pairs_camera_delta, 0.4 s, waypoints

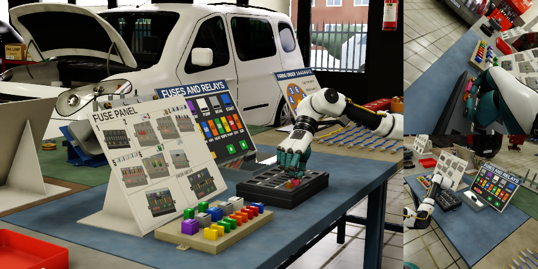R 254 122 1488, -9 99 6, -54 0 -84, 2, tips 17 34 107, 18 59 108, 7 43 74, -10 40 66, -22 39 59. Base. Camera 457, 1 -98 -19

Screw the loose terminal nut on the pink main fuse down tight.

position x=+0 y=+2 z=+1 rotation rx=-0.2 ry=+19.5 rz=+3.6 grip=-2 thumb thumb_x=+1 thumb_y=+2 thumb_z=-2 index index_x=+1 index_y=-4 index_z=-2 middle middle_x=+0 middle_y=+0 middle_z=-3 ring ring_x=+0 ring_y=+1 ring_z=-2 little little_x=+1 little_y=+0 little_z=-1 | base forward=+0 left=+0 turn_left=+0.0
